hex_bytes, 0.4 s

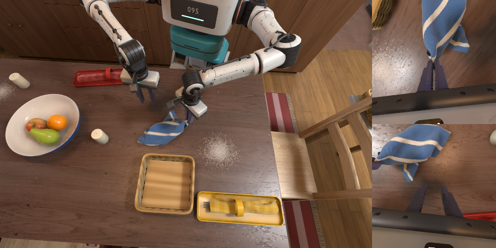R -154 637 414, 0 100 0, -99 0 16, 40. L 27 693 351, 0 100 0, -66 -1 75, 6. Base. Camera 754, 2 90 43, 100 -2 0

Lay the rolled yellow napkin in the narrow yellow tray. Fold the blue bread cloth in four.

80678E8407F6802B38B0275D75D7F680D7F0A6AF44800800800
